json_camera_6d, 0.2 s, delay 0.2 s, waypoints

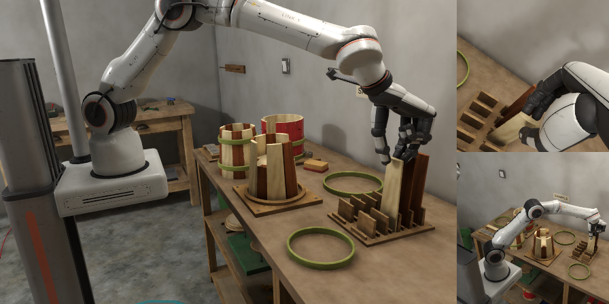R 409 9 822, 7 95 30, 96 -15 25, 22, tips 21 45 177, 34 88 178, 9 88 178, -14 57 93, -30 55 85. Base. Camera 494, -8 -95 -30
{"arm": {"position": [0.409, 0.009, 0.822], "rotation": [-0.283, -0.264, 0.922, 0.956, -0.152, 0.250], "gripper": 0.022, "thumb": [0.021, 0.045, 0.177], "index": [0.034, 0.088, 0.178], "middle": [0.009, 0.088, 0.178], "ring": [-0.014, 0.057, 0.093], "little": [-0.030, 0.055, 0.085]}, "base": [0.000, 0.000, 0.000]}

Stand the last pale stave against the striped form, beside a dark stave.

{"arm": {"position": [0.397, 0.021, 0.822], "rotation": [-0.292, -0.267, 0.918, 0.953, -0.157, 0.258], "gripper": 0.022, "thumb": [0.021, 0.045, 0.177], "index": [0.034, 0.088, 0.178], "middle": [0.009, 0.088, 0.178], "ring": [-0.014, 0.057, 0.093], "little": [-0.030, 0.055, 0.084]}, "base": [0.001, 0.000, -0.001]}
